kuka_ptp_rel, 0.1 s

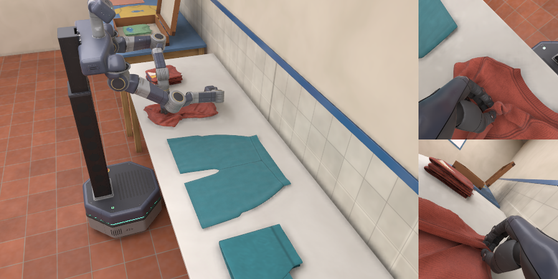R joints 11 64 -71 27 131 -66 -97, 618 12 23, 4 47 -88, 7 88 47, 0, tips 16 42 122, 21 58 125, 4 57 125, -13 53 122, -28 55 109. L joints 4 81 -104 97 79 -69 4, 318 -43 27, 0 47 -88, 1 88 47, 1, tips 16 -40 123, 21 -57 126, 4 -56 125, -13 -53 121, -28 -55 109. Torso joints 544. Base. Camera -24 -1840 1226, 26 74 -62, 95 -33 1

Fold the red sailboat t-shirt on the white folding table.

R: PTP_REL {A1 -0.04, A2 0.12, A3 0.05, A4 -0.09, A5 0.00, A6 -0.09, A7 0.07}
R: GRIP(0.0)
R: SET_thumb({thumb_x -1.0, thumb_y -7.0, thumb_z 3.0})
R: SET_index({index_x 1.0, index_y 4.0, index_z 2.0})
R: SET_middle({middle_x -1.0, middle_y 2.0, middle_z 1.0})
R: SET_ring({ring_x 0.0, ring_y 3.0, ring_z 0.0})
R: SET_little({little_x -0.1, little_y 3.3, little_z 0.0})
L: GRIP(10.8)
L: SET_thumb({thumb_x -0.1, thumb_y 1.3, thumb_z 0.0})
L: SET_ring({ring_x 0.0, ring_y -1.1, ring_z -0.1})
L: SET_little({little_x -0.2, little_y -1.9, little_z 0.0})
